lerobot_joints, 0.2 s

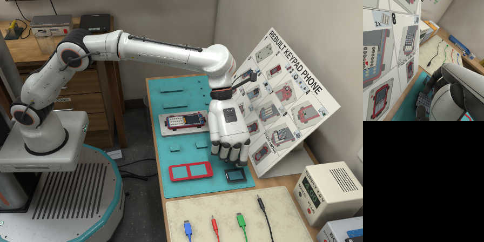R joints 11 36 59 -60 85 49, 752 -253 8, 1 0 -100, 21 -98 1, 17, tips 24 39 155, 24 92 157, 9 62 97, -14 58 87, -30 57 79. Torso joints 213. Base. Camera 564 -819 704, 4 72 -69, 100 -4 2
{"j1.pos": 11.2, "j2.pos": 36.0, "j3.pos": 58.7, "j4.pos": -60.3, "j5.pos": 85.3, "j6.pos": 49.3, "grip.pos": 13, "thumb_x.pos": 24.1, "thumb_y.pos": 38.5, "thumb_z.pos": 154.7, "index_x.pos": 24.3, "index_y.pos": 92.4, "index_z.pos": 156.7, "middle_x.pos": 8.8, "middle_y.pos": 61.7, "middle_z.pos": 97.4, "ring_x.pos": -13.7, "ring_y.pos": 58.1, "ring_z.pos": 87.1, "little_x.pos": -30.4, "little_y.pos": 56.8, "little_z.pos": 78.9, "t1.pos": 212.6, "forward.pos": 0.0, "left.pos": 0.0, "turn_left.pos": 0.0}

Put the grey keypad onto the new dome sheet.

{"j1.pos": 10.6, "j2.pos": 33.8, "j3.pos": 60.1, "j4.pos": -60.8, "j5.pos": 86.5, "j6.pos": 49.5, "grip.pos": 2, "thumb_x.pos": 23.9, "thumb_y.pos": 41.3, "thumb_z.pos": 154.0, "index_x.pos": 24.5, "index_y.pos": 89.2, "index_z.pos": 155.6, "middle_x.pos": 8.8, "middle_y.pos": 61.7, "middle_z.pos": 97.3, "ring_x.pos": -13.8, "ring_y.pos": 58.3, "ring_z.pos": 86.7, "little_x.pos": -29.3, "little_y.pos": 56.7, "little_z.pos": 79.5, "t1.pos": 212.6, "forward.pos": 0.0, "left.pos": 0.0, "turn_left.pos": 0.0}
